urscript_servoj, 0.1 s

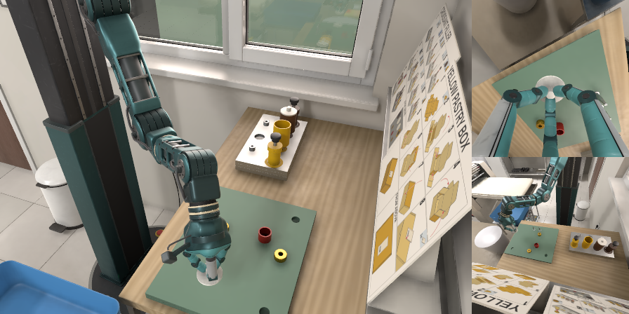R joints 33 33 77 -13 -72 -162, 525 -312 126, 0 0 -100, -63 78 0, 10, tips 0 -13 152, 12 7 152, -10 6 152. Torso joints 780. Base. Camera 793 -720 810, -35 71 -61, 90 44 -1
servoj([0.5689, 0.5844, 1.3393, -0.2192, -1.2554, -2.8199])
rq_move(238)
set_thumb([0.000, -0.013, 0.152])
set_index([0.012, 0.007, 0.152])
set_middle([-0.010, 0.006, 0.152])
set_torso([0.780])
set_base([0.000, 0.000, 0.0000])

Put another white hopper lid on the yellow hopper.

servoj([0.5472, 0.6085, 1.4930, -0.2187, -1.4313, -2.8477])
rq_move(255)
set_thumb([0.000, -0.002, 0.146])
set_index([-0.004, -0.002, 0.143])
set_middle([0.005, -0.003, 0.142])
set_base([0.000, 0.000, -0.0001])
